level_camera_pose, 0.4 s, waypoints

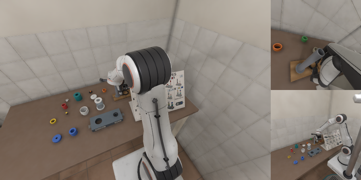R -101 676 645, 1 100 0, 29 0 96, 8, tips 24 45 154, 26 85 156, 9 62 104, -14 57 92, -30 56 83. Base. Camera 737, 0 71 70, 100 0 0
R475669411501600500529500596008t500500500i500500500m500500500r500500500l500500500 B500500500

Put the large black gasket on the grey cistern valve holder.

R475673411501600500529500596004t500503500i499500501m500500501r500500502l500500502
